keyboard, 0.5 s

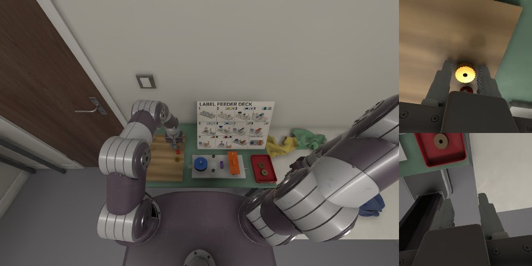R 403 637 210, 0 100 1, 100 0 1, 39. L -143 808 471, 0 100 0, 100 0 0, 40. Base. Head 0 55. Camera 1682, 0 82 57, 100 0 0

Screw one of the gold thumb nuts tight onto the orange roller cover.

L> r6 x40
